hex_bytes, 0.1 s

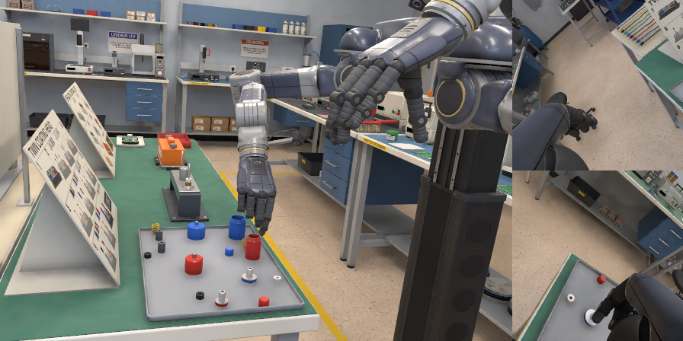R 38 357 901, 0 100 1, 18 1 -98, 14, tips 15 26 125, 15 66 125, 6 44 74, -10 41 66, -22 39 60. L 155 88 551, 0 100 0, 96 0 27, 96, tips 15 12 123, 21 -106 124, 4 -106 125, -13 -107 122, -28 -104 102. Base. Camera 1314, 2 26 97, 100 -8 0

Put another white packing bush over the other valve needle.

8568CB88E7F37FC7B9DB7800800800800800800800800800800800800800800800800800800800800800000800800800800800800800800800800800800800800800800800800
